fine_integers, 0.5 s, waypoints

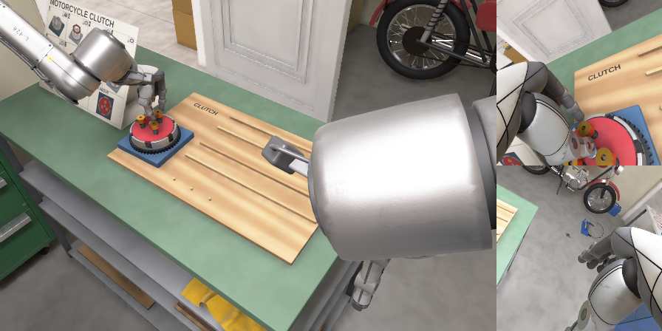R 535 -317 304, 0 0 -100, 100 0 0, 104, tips 9 -10 133, 25 112 135, 7 113 135, -11 113 131. L 598 334 93, 0 -1 -100, -84 -54 0, 13, tips 15 -30 134, 16 -72 136, 7 -47 80, -11 -44 71. Camera 283 -391 659, 45 55 -71, 76 -65 -2
53532,-31741,30378,-22207,-22220,-14,10370,876,-997,13307,2490,11225,13492,653,11268,13534,-1139,11308,13134,59831,33414,9331,27507,-14982,137,1266,1523,-3032,13411,1627,-7182,13585,676,-4653,8002,-1107,-4360,7105

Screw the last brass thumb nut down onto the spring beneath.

53530,-31787,30355,-22209,-22211,27,10370,877,-993,13308,2491,11221,13493,655,11266,13535,-1140,11305,13136,59820,33292,9280,31435,-492,14,1286,1487,-3025,13410,1574,-7137,13552,662,-4675,7965,-1108,-4367,7049
